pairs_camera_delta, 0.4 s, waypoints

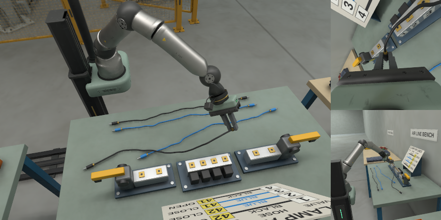R 262 68 799, 45 85 26, -74 19 65, 14. Base. Camera 821, -3 -64 -76

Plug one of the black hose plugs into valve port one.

position x=-19 y=+23 z=-25 rotation rx=-19.9 ry=-13.2 rz=-0.7 grip=-14 | base forward=+0 left=+0 turn_left=+0.0
